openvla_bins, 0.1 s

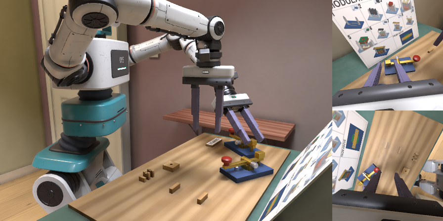R 112 45 698, 1 98 22, -91 -8 40, 50. L 270 88 783, 32 78 -53, -91 9 -41, 45. Base. Camera 359, 0 -98 -22

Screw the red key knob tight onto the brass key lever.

128 128 128 128 128 128 100 126 119 130 128 128 128 90 128 128 128
